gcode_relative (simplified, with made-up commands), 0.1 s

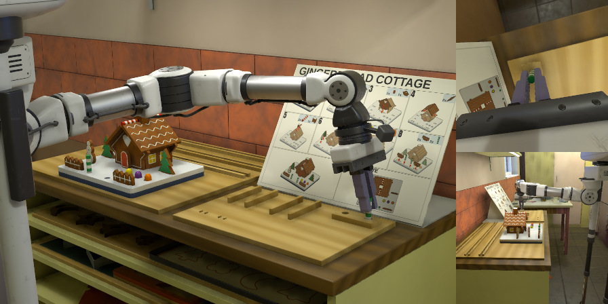R 633 -541 902, -5 -25 -97, -98 18 0, 10. Base. Camera -602 -1051 1360, 80 54 -26, 55 -83 -2

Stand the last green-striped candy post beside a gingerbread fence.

G91 G1 X-0.7 Y7.2 Z10.7 A0.0 B0.0 C0.0 S6.1
